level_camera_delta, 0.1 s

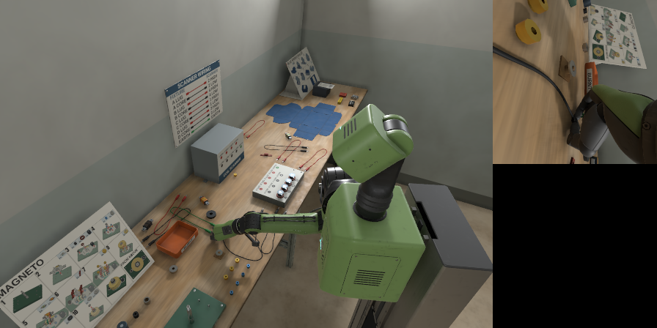R -127 1057 890, -24 73 64, -94 -1 -35, 1, tips 17 34 106, 19 57 108, 6 43 73, -10 40 65. Base. Camera 1059, -1 61 79, 100 1 0

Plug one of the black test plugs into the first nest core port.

R500494502500501501499t502518490i503483489m500500497r500500497 B500500500
